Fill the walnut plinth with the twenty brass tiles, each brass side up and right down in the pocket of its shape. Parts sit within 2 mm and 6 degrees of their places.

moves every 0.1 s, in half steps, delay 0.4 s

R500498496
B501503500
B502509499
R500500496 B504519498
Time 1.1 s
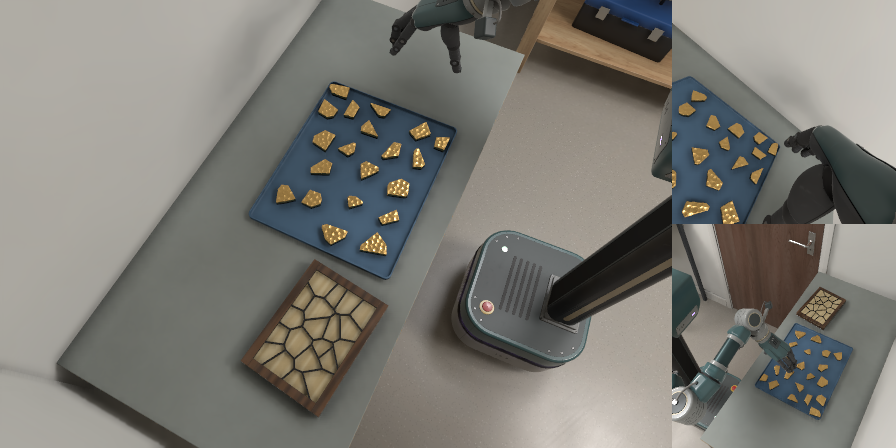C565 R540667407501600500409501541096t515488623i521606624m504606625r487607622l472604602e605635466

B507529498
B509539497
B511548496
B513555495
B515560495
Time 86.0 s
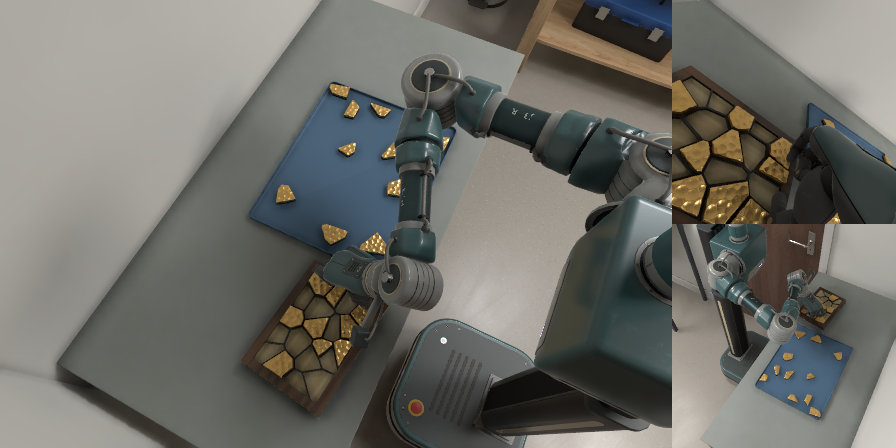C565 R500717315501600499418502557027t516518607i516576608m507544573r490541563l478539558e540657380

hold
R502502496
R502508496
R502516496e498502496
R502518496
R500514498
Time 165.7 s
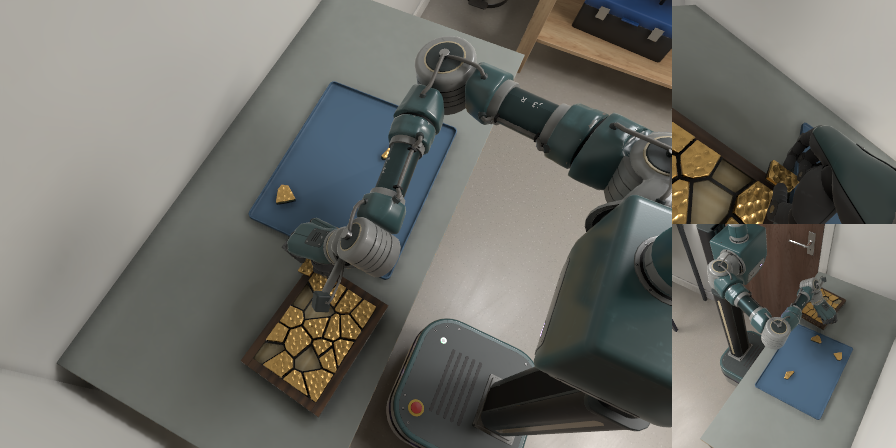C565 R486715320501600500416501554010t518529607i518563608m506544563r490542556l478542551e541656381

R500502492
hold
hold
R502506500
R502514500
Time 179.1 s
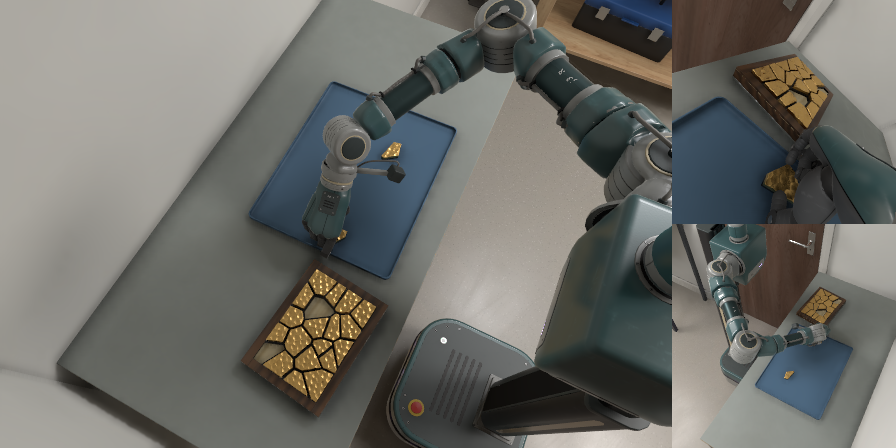C565 R498726344500600499464500407021t516521607i517570607m506544571r490540563l479539557e571651404

R500480498m500500497r500501497l500500498
R502474498
R502472496t501507498m500501497r500501498l500501498
R500470496t501508497i502490496r500501498
R498472496500502500500t501510496i502489495l500501499
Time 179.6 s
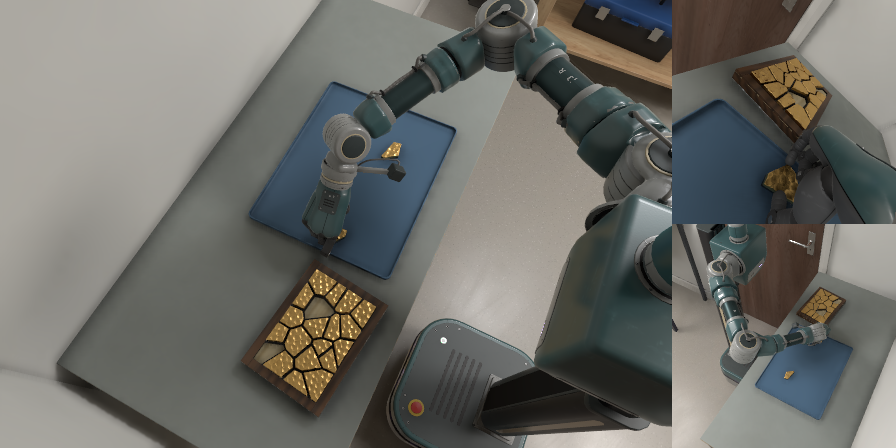C565 R498724344500600499464499407021t516521607i517570608m506544566r490540559l479540553e571650405

R486472495500510500500t501512496i502488495r500501499l500501499
R472474495500520500500t501513495i502486494r499502499
R448482490500536500500t501514495i503485493e470476489
R431492485500552500500e457466482
R427496481502562500500e449456478
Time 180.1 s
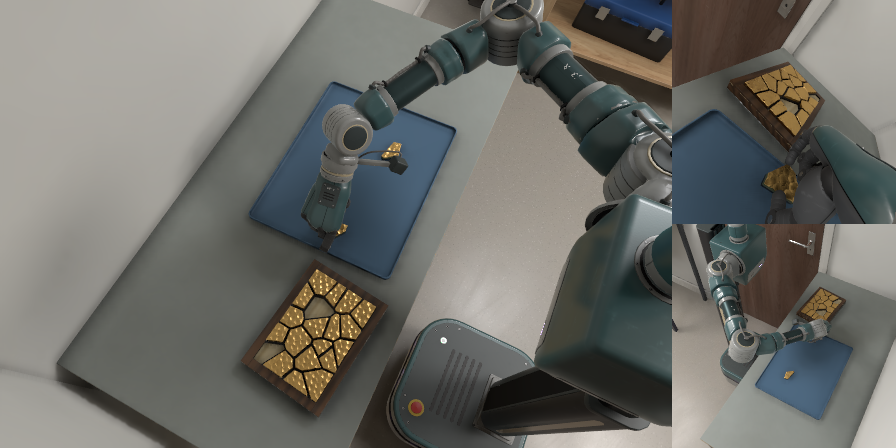C565 R497717344500600499462499408021t517521607i517570608m507545563r490542556l478541551e572647405

R433498479502566500500e445450470
R439498479500566500500e447464468
R447500478500566500500e459502474
R455498476500566502500
R459498472502568502500
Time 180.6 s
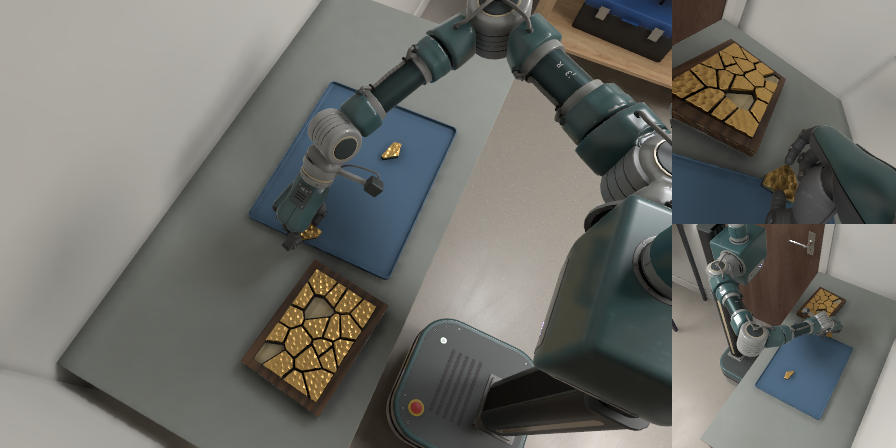C565 R481715341501600500426501433021t517521607i518570608m507545563r489543555l478542550e561638400

R463500466502578502500
R470498457502592502500e452590454
R486498451500598502500e444584442
R504500450500600500500e437556427
R520498445502600500500e430528413
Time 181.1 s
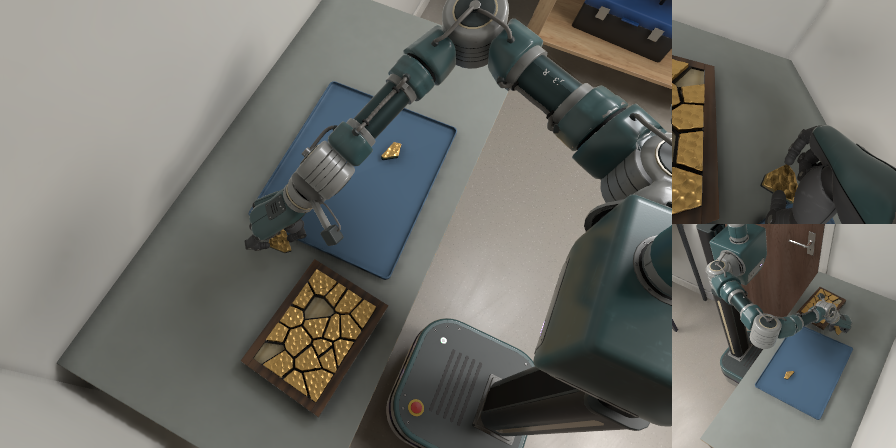C565 R469715335501600499401501486021t517521607i518570608m507545563r489543555l478542550e550640393

R539502438502600498500e432524405
R559502434502600498500e440524403
R573502433502596498500e448508408
R579504439502584498500e459504420
R572504449502570498500e473512435
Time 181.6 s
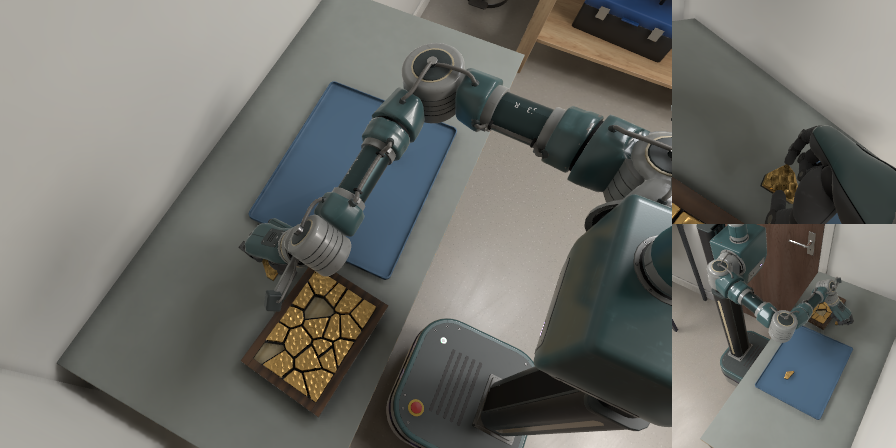C565 R470715322500600499425501566021t517521607i518570608m507545563r489543555l478542550e535654374

R558506462500550498500e484508457
R541508476500534498500e487494469
R522506489
R510502494500506496500
hold
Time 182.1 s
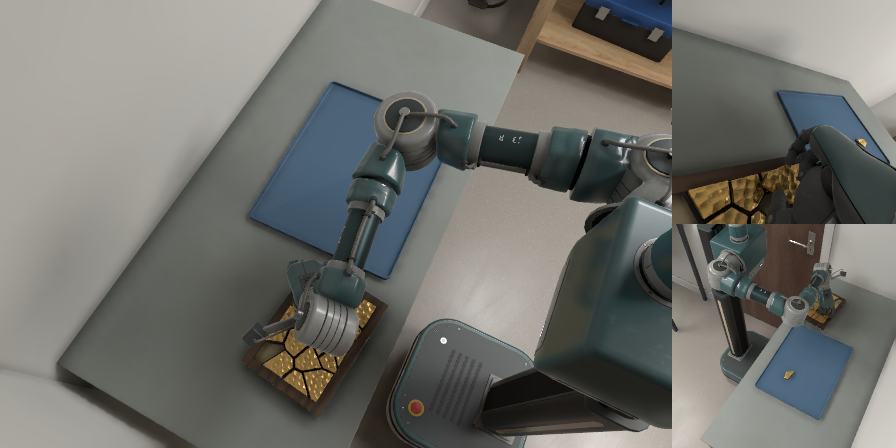C565 R487716308499600499482500598021t517521607i518570608m507545563r489543555l478542550e526656356

hold
hold
hold
R504500500
hold
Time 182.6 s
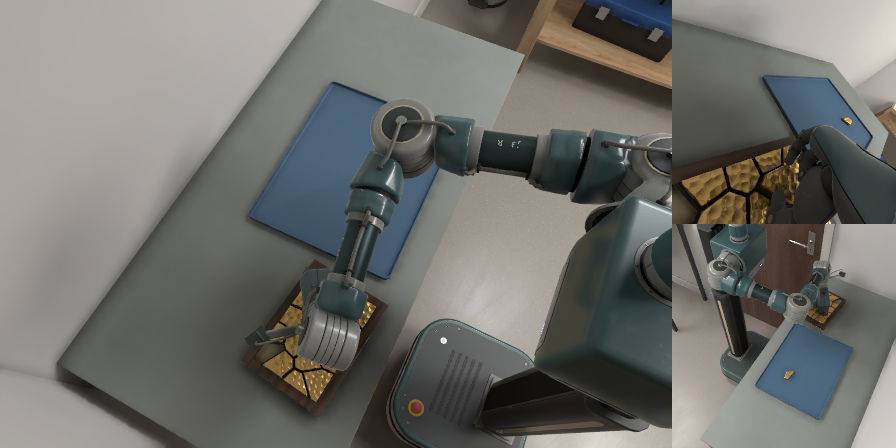C565 R490717307501600500489500599021t517521607i518570608m507545563r489543555l478542550e526655354

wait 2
R502506498500502502500
R502512500
R502516500500502500500
R502512500
R502508498t502515494
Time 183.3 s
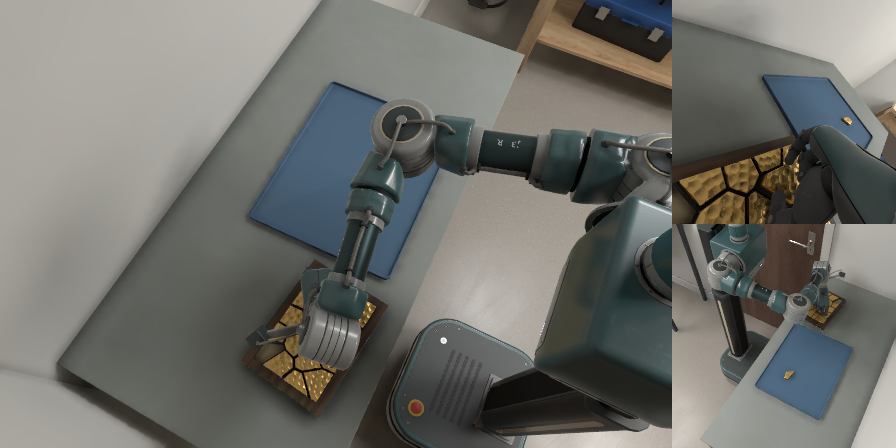C565 R490717307501600500490500599021t517521607i518570608m507545563r489543555l478542550e526656355

R502506498
hold
hold
R500498498t501511496i501489495
R500496498t500504499i500496499
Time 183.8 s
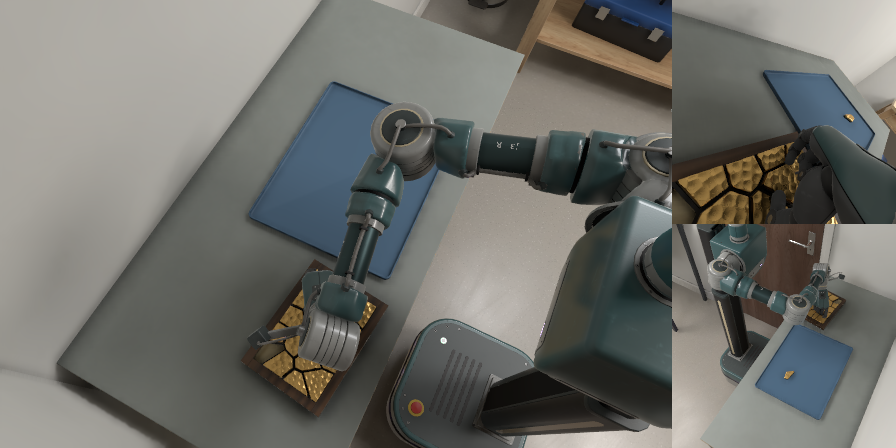C565 R490720307501600500491500600021t517521607i518570608m507545563r489543555l478542550e526658354

R502488498t500499500i500501500
R502480500
R498476510500492502500t499497500i500502500
R491478522500480502500t499497500i499505500m500499504r500498504l500499503e505464530
R486486541500462504500t499499499m500499506e512436553
R479494563498446506500t500504499i499498499m500499511r501498510l501498509e525430573
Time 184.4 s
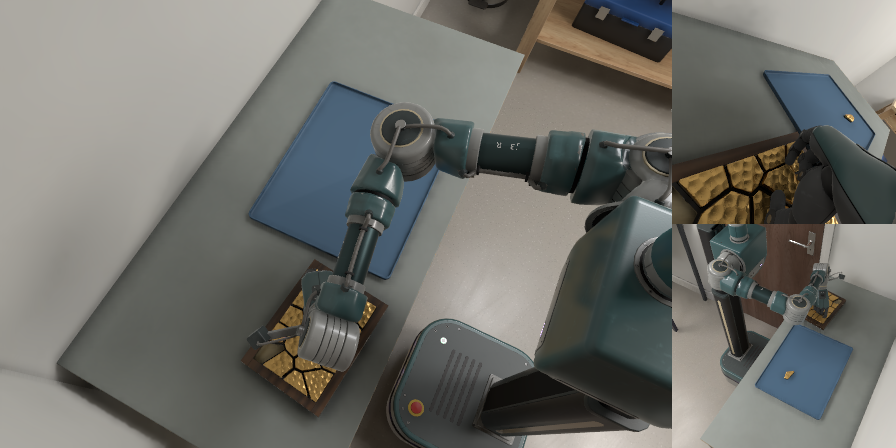C565 R490719307501600500490500600022t518521607i518570608m507545563r489543555l478542550e526657355

R476500583496428506500t500504499i500495499m500500507r500499507l501498506
R476500597496414506500t500502500i500498500m500500505r500499505l501499505
R482498601494408508500t500502499i500497499m500500501e600460630
R488498600494406508500t500506499i501493498m500500498r500500498l500501498e617464623
R494498594492404506500t500501500i500500501m499500500r500500501l501500500e629472612
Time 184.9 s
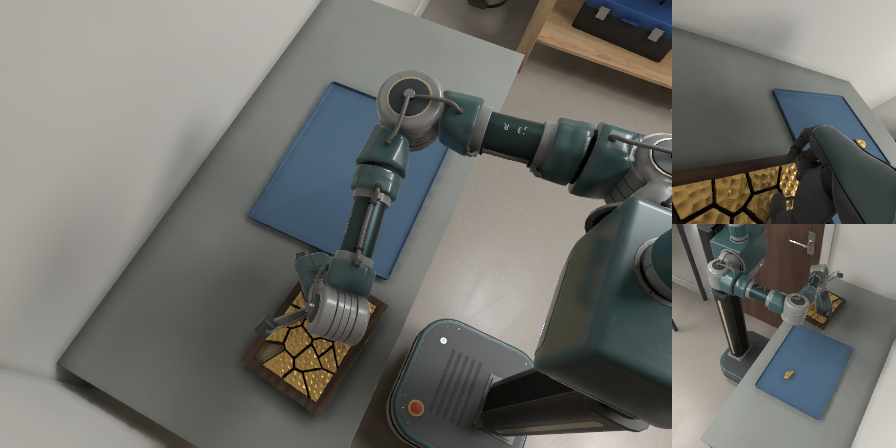C565 R486716317498600498461501592023t517521607i517573608m507543572r490541563l478539557e531644370

R498500586492406504500i499503501m500500501r500500501l500500501e618476585
R501498570492422504500i499504501e594472558
R504498552492440504500e557460528
R506500542494450502500e530450509
R506500540494452500500e512450499
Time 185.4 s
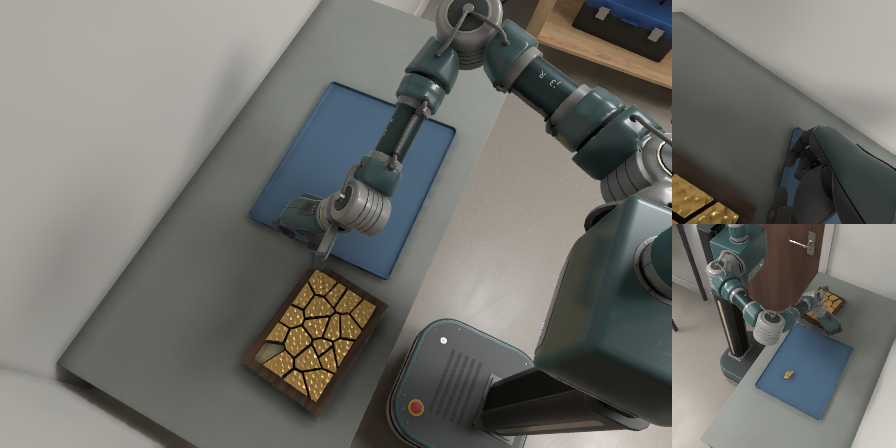C565 R482716342498599489406502535016t517525606i517568607m506543573r490540565l479539559e559635399

R506498536496458500500e512468501
R505496530498464502500e520510511
R509498524498466500500e531546521
R511500524496466500500e535562524
R511500524496466498500
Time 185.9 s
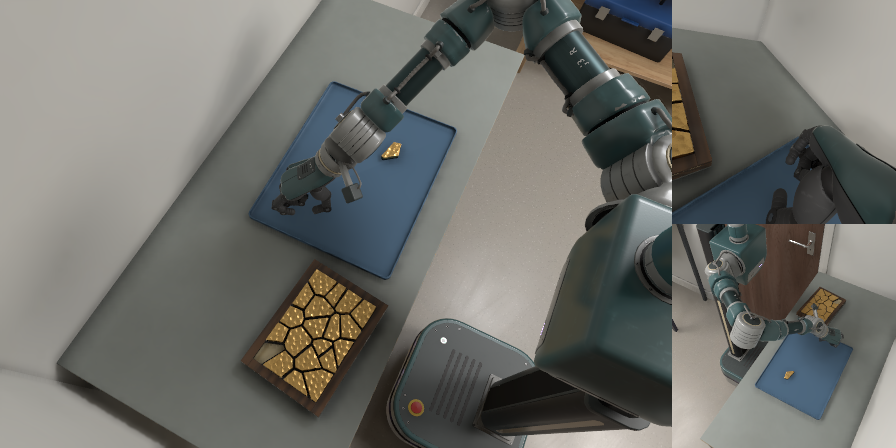C565 R484716355504598483401501485019t517523606i517571608m507543574r490540566l478539560e567625402

R515500529496456498500
R522500539496440496500
R532500549494426496500
R542498554494416496500e476540489
R550500552494408494500e459526480
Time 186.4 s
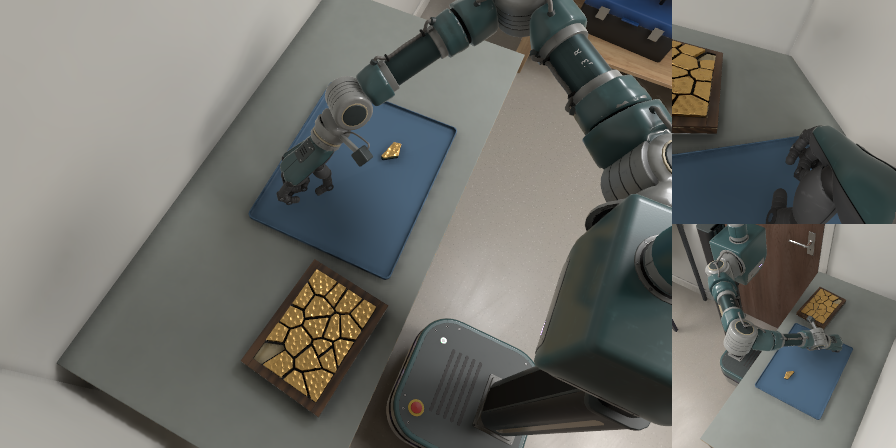C565 R485715362509598482410500457019t517523606i517571608m507543574r490540566l478539560e574637406

R558498551496404492500e449516476
R566498549496402490500e447506472
R576500547500404490500e457496478
R584502544502404490500
R592506540504402490500
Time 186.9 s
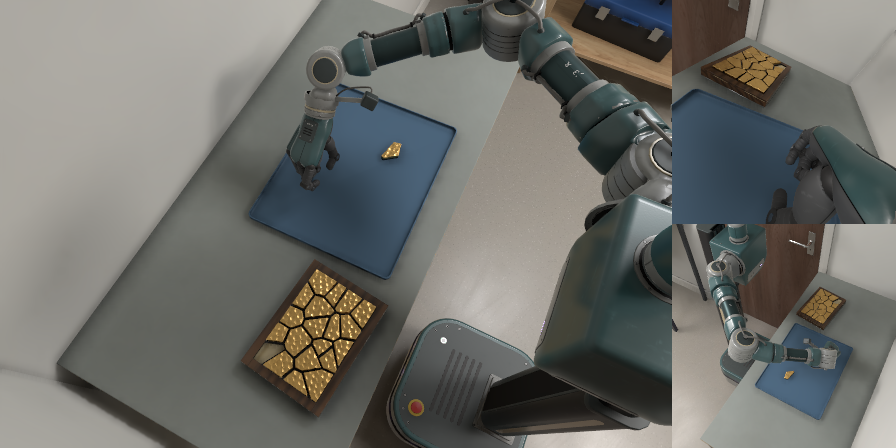C565 R495715376523597489457499410019t517523606i517571608m507543574r490540566l478539560e568647404

R595508536506404490500
R589516530506416490500e520488511
R579520521506432492500e522488511
R559526515506452494500
R538528508506468498500
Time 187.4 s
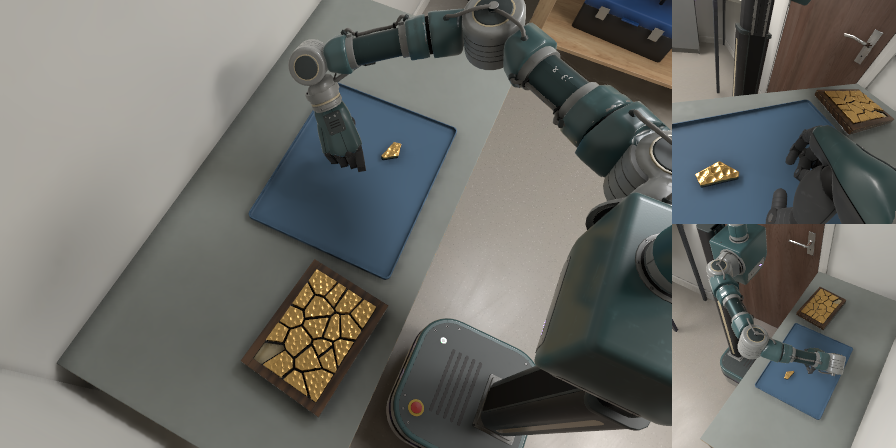C565 R516716388529595511539499408019t517523606i517571608m507543574r490540566l478539560e565646402

R520526503504484498500
hold
R500498498500498500500
hold
hold
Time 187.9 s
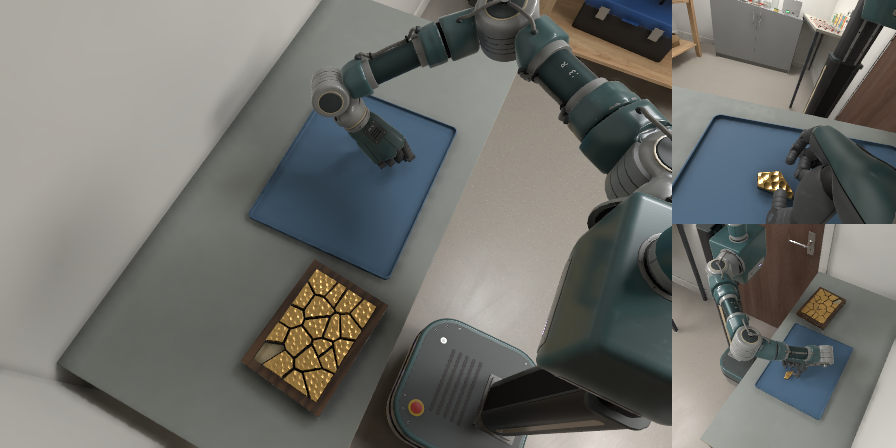C565 R531722394524593527576499435019t517523606i517571608m507543574r490540566l478539560e569645404

hold
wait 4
R500510496
R498520496t500503500i500497500
R498520496t501505500i501495500
Ri501495500
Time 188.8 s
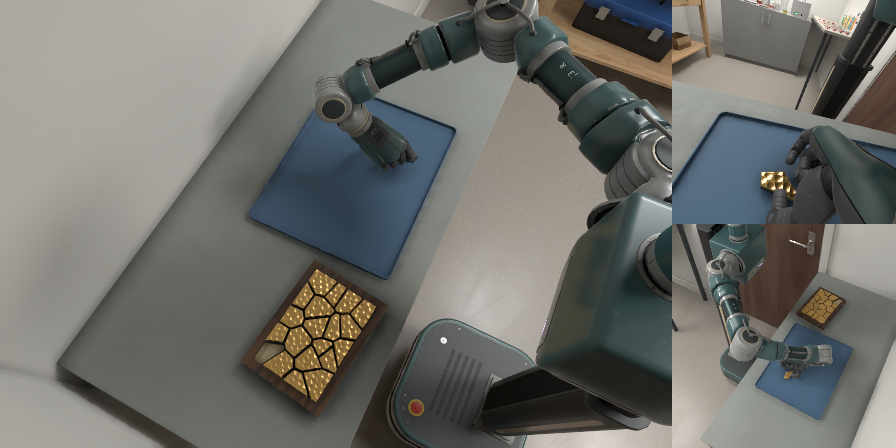C565 R531723394524593528577499436019t517523606i517571608m507543574r490540566l478539560e569645404

R502502498i501495500
R502500498502502500500t500499500i500499500
Rt500501499i500497498m500500499r500500499l501500499
Rt500505498i501494497m500500497r500500497l501500497
Rt501508497i502491496
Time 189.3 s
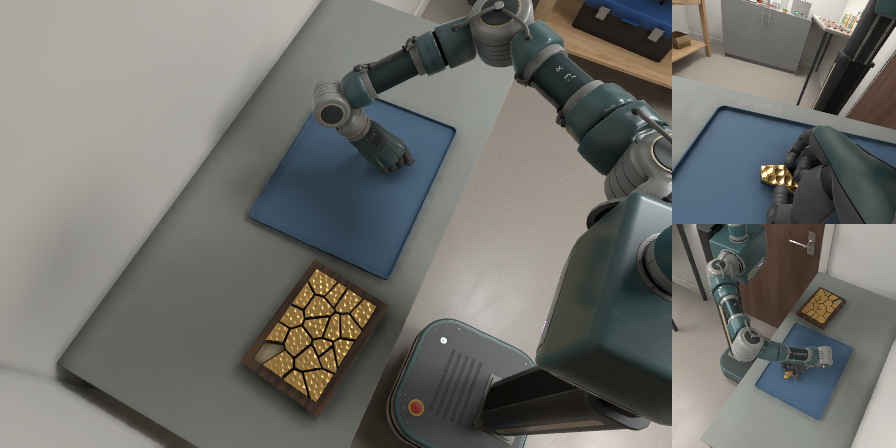C565 R531726394524593528577499436013t517527606i518566608m507543574r490540566l478539560e568647404

Rm500500497r500500497l501500497
Rt501510496i502488495m500500497r500500497l501500497
Rm500500497e504510500
Rm500500497r500500497l500500498e506522500
Rm500500497l500500498e510526500
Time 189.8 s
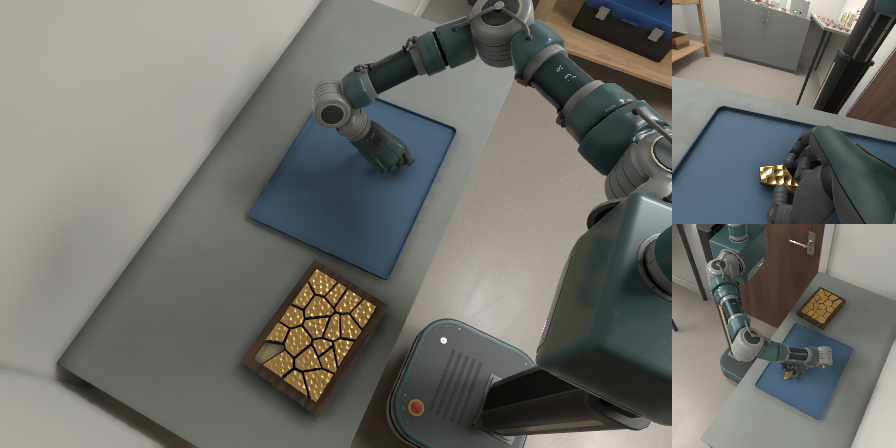C565 R531726394524593528576500435012t518527606i518565608m507543571r490540563l479539557e568647404

R502498498m500500497r500501497l500500498
R502494498
R500488498m500500497r500501498l500501498
R500482496
R498476492500504500500
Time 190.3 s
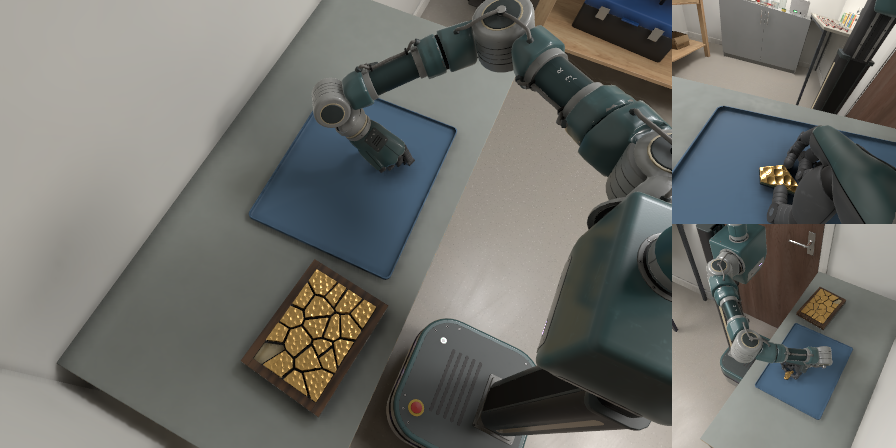C565 R531726394524593528576500435012t517527607i518565608m507544566r490540559l479539553e570651404

R493468484500512500500m500501499r500501499l500501499
R483464469500528500500e490488498
R470464453500544500500e486488495
R459468436500562500500m500501500r499502499l500501500
R449474420500578500500
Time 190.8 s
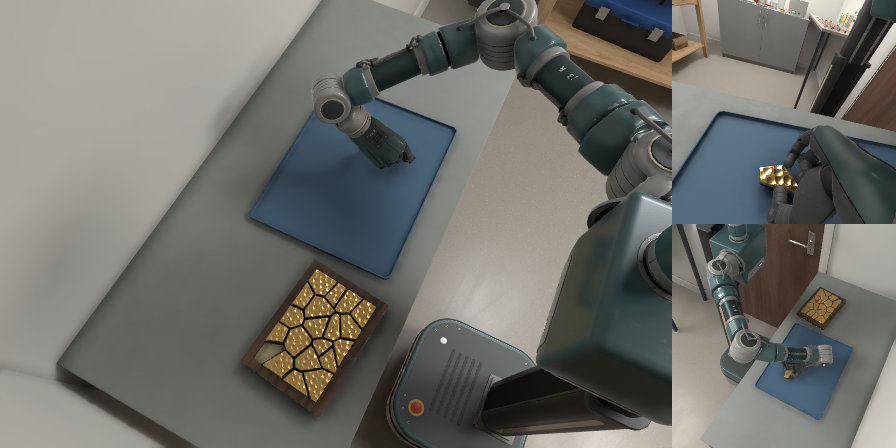C565 R530721393525593527574500433012t517527607i518565608m507544563r490541557l478540551e570649404

R444484409500590500500
R442492405500594500500
R444498405500596502500
R446500406500594502500
R446500406500594502500e533500513
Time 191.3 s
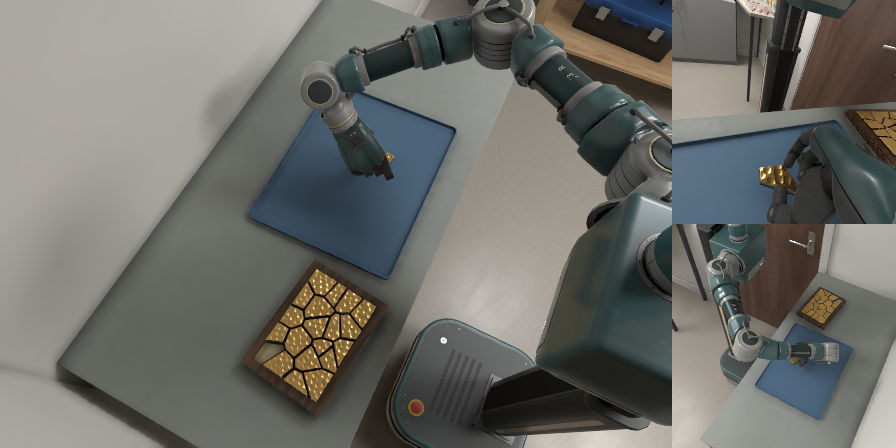C565 R520714376537593510526500404013t517527607i518565608m507545563r490543556l478542551e568649403

R446500404500594502500
R448500410500590502500
R456500418500582502500
R459500426500574502500e494468502
R467498434500562502500
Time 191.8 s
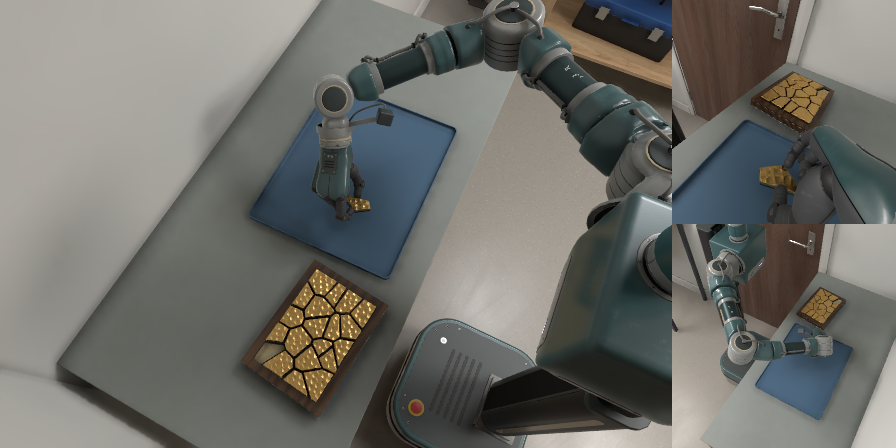C565 R505714351533592480447501415013t517527607i518565608m507545563r490543556l478542551e575650406

R472498445500552502500
R478498451500544502500
R480500453500542502500
R478500447500546500500
R471500439500554500500e481598481
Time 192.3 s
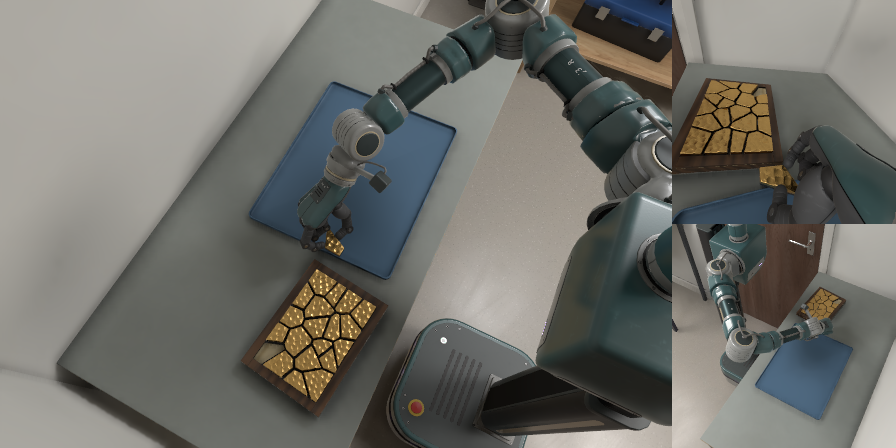C565 R495714333516592465409501460013t517527607i518565608m507545563r490543556l478542551e572643405

R465498432500562500500e474636465
R459500428502574500500
R452498414502584502500
R446500402502592502500e383576373
R444502395500596502500e379562345
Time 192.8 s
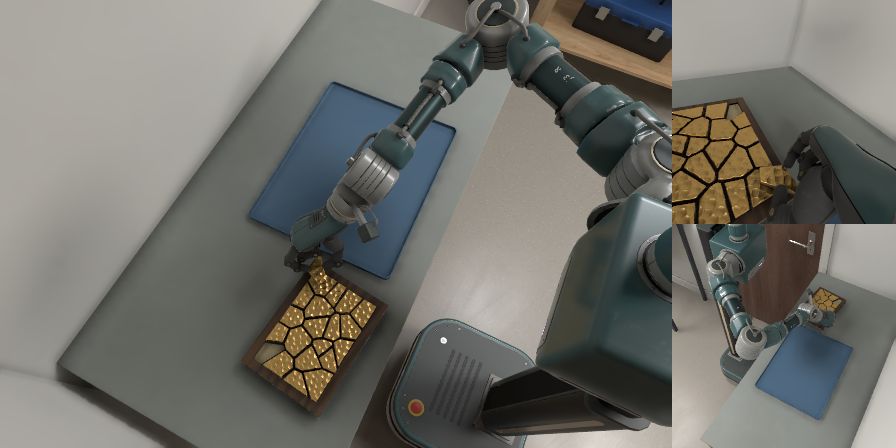C565 R488715320501592462400502501013t517527607i518565608m507545563r490543556l478542551e564655400

R452502402502590502500e389536335
R462504416502576500500e417522346
R471506439502558500500e447514378
R480510459502540500500e470510413
R491510478502522500500
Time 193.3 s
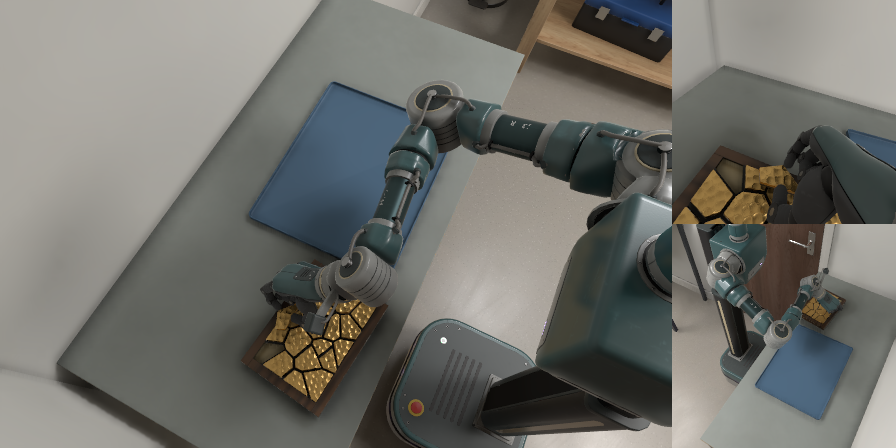C565 R474715297475593472428501569013t517527607i518565608m507545563r490543556l478542551e538672368

R498506490500510500500
hold
R502498500
hold
hold
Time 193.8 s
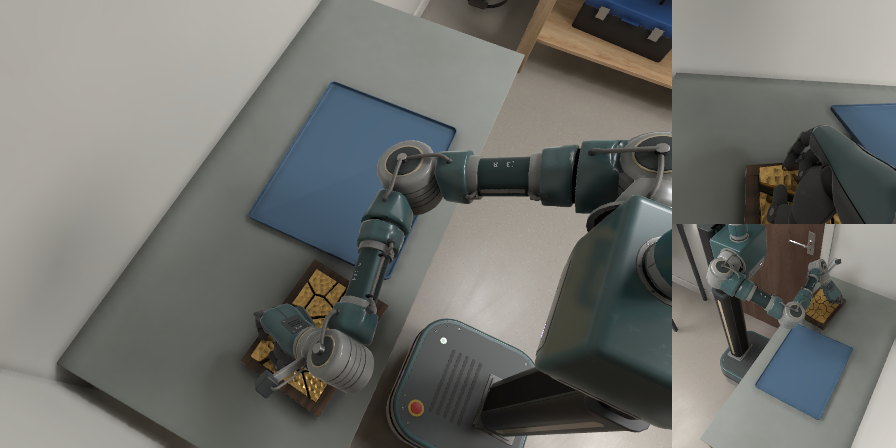C565 R469717287467593483454500589013t517527607i518565608m507545563r490543556l478542551e531675348

R502504500
R504512500
R504516500
R502514500
R500508498
R502506498
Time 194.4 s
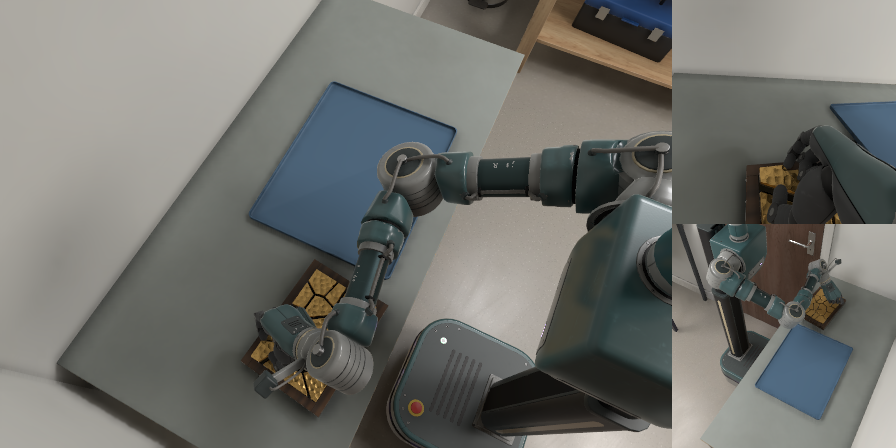C565 R469718288467593482454501589013t517527607i518565608m507545563r490543556l478542551e531676348

hold
hold
hold
R502500500t500505498i501494498
R502496500t499500500i500499500
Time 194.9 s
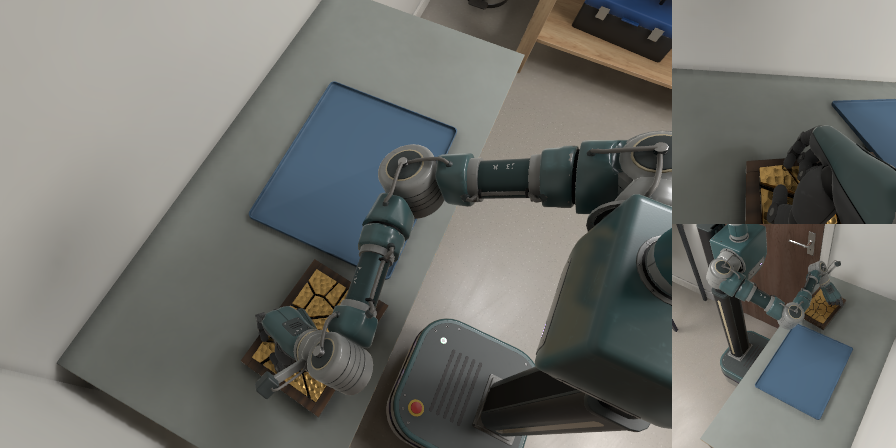C565 R469720288467593482454500589013t517527607i518565608m507545563r490543556l478542551e531677348

R500488500t500499500i500501500
R500482498t500498500i500502500
R502476498t500496500i499505500m500499502r500499501l500499501
R502476498t500498500m500499505r500499502
R502478500i500502499m500500506r500498506l501498505
R500484498i500500499m500500506r500499504l501499503
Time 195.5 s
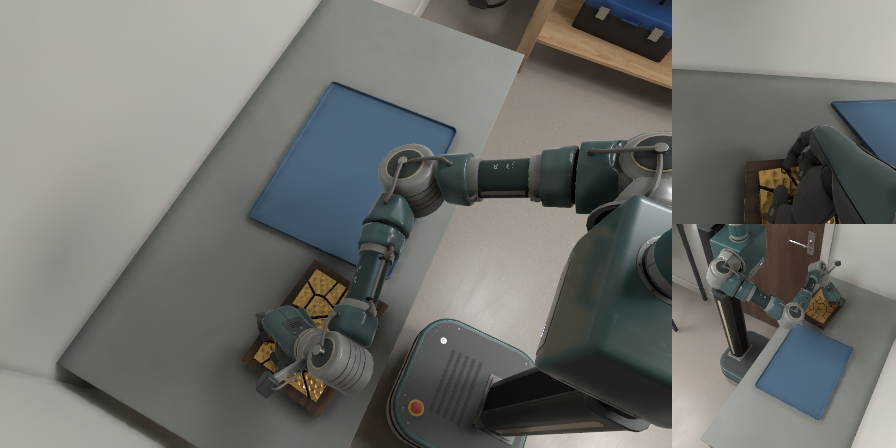C565 R469719288467593482454501589014t517526607i518566609m507545563r490543556l478542551e531676348

Rm500500505r500499507l501499506
Rm500499505
Rr500499503l501499504
Rr500500502
R502498500l500500501
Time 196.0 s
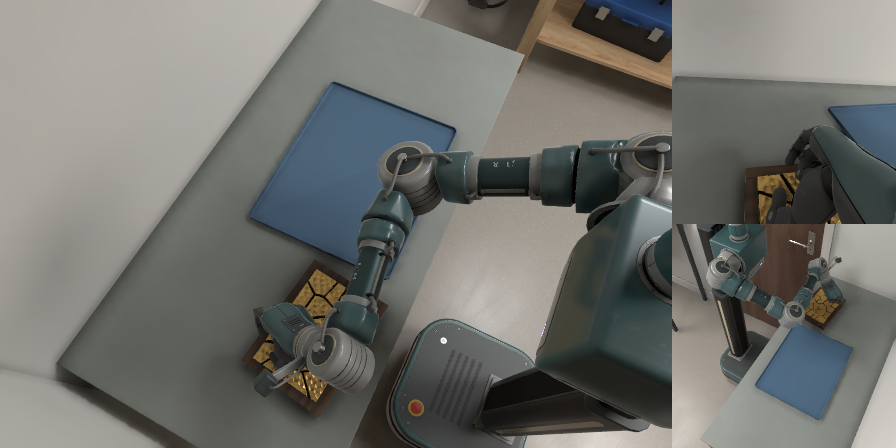C565 R469714287467593482454501589018t517524607i517569608m507544571r490541562l478540556e530675348

hold
R504492504500498498500t499495500i499505500
R508480510502492496500t498489503i498511503
R513468525504480492500t497486508i498511507e502470544
R518464541508466490500t498490508
R523462559513450487500i500505505
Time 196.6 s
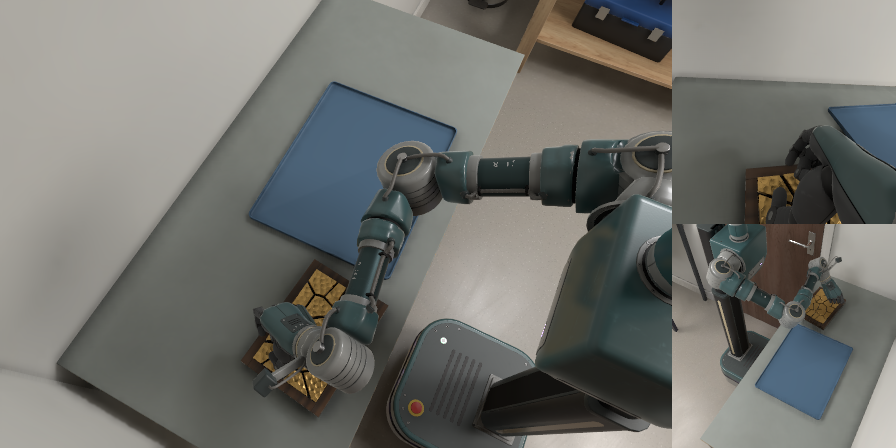C565 R469714288468593482453501588019t517523607i517570608m507544574r490541566l478539560e530674349

R531464573517436481500t499498502
R536462582521428481500
R540464584525426483500t501500500e555436610
R539464576525432487500e556436595
R531464563520442491500e553444574
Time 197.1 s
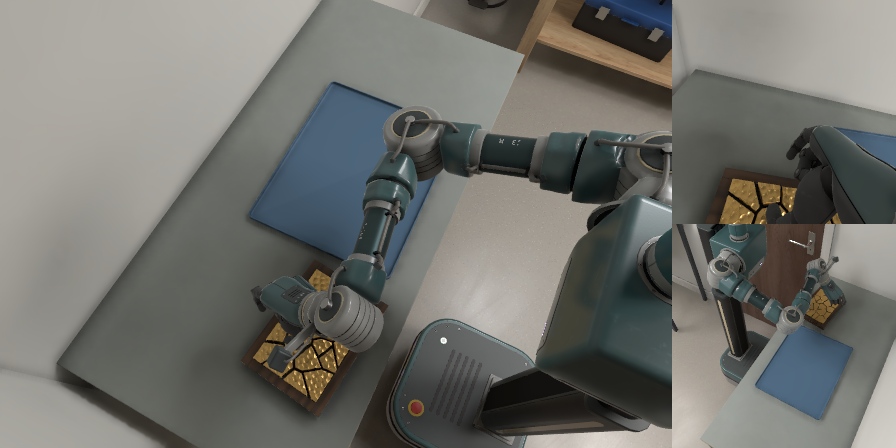C565 R474705300484597482426500568040t514509616i515584616m507544574r490541566l478539560e534665367

R524464545516456495500
R517462529512470497500
R509464514508484498500
R504468504
R502474498
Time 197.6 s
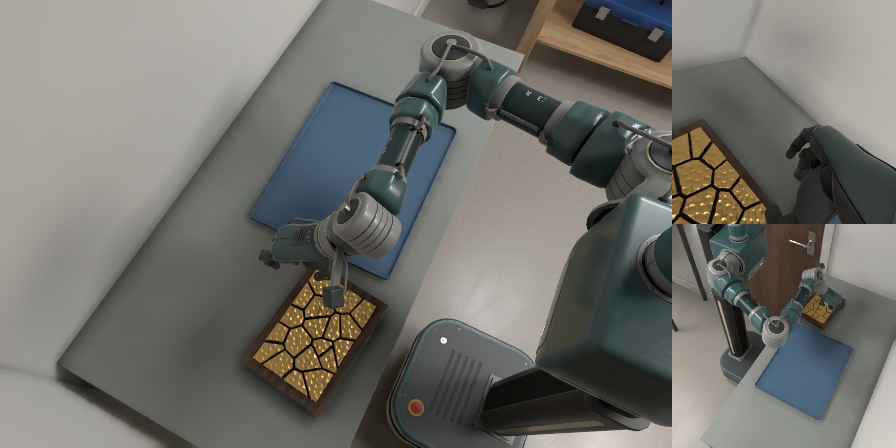C565 R483696318500600496402500520040t515509616i515584616m507544574r490541566l478539560e547651389

R500474496500500500500
R500474496
R500474498
R500480498
hold
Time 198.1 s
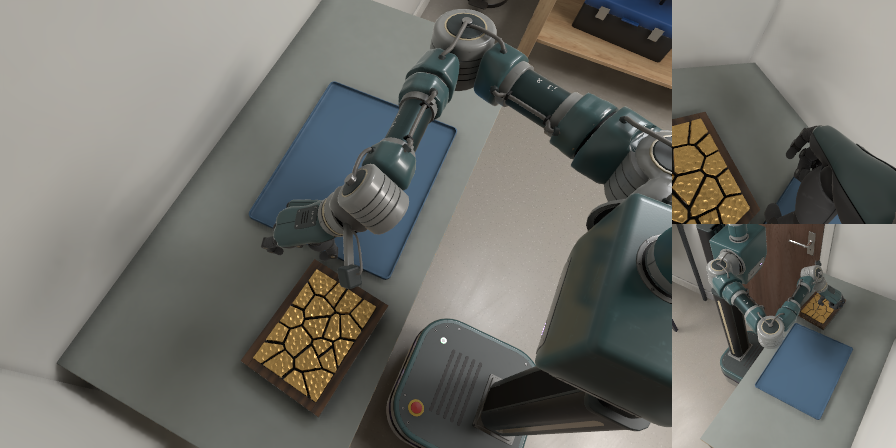C565 R484689321500600500401500512040t515509616i515584616m507544574r490541566l478539560e549646391

hold
hold
hold
hold
hold
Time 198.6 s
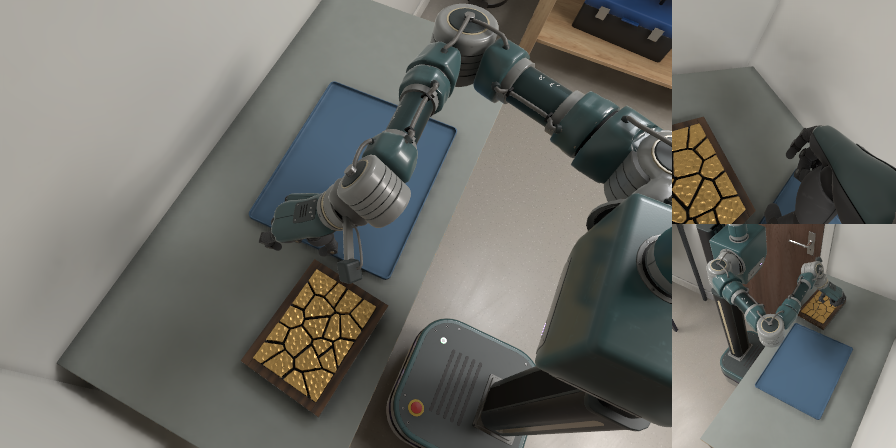C565 R484685321500600500401500513040t515509616i515584616m507544574r490541566l478539560e548644391

hold
hold
hold
hold
hold
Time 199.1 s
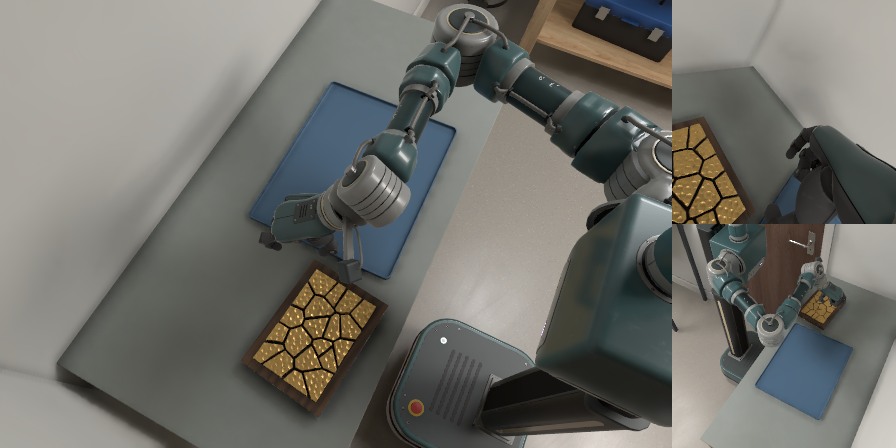C565 R484685321500600500401500513040t515509616i515584616m507544574r490541566l478539560e548644391

hold
hold
hold
hold
hold
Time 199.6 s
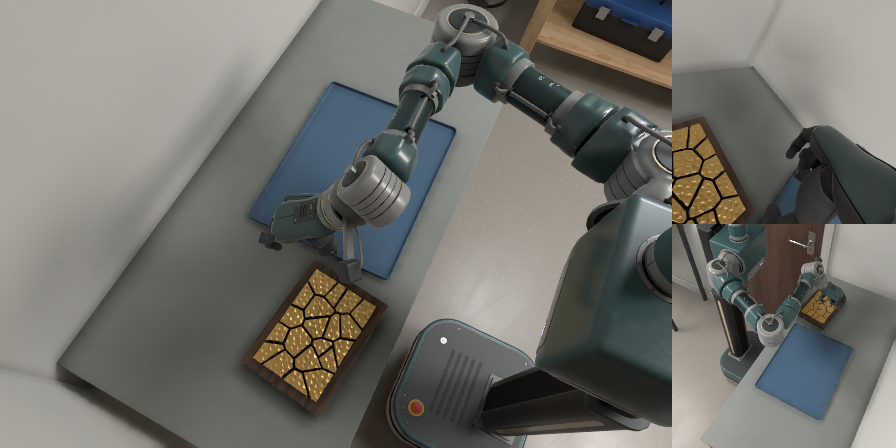C565 R484685321500600500401500513040t515509616i515584616m507544574r490541566l478539560e548644391

done
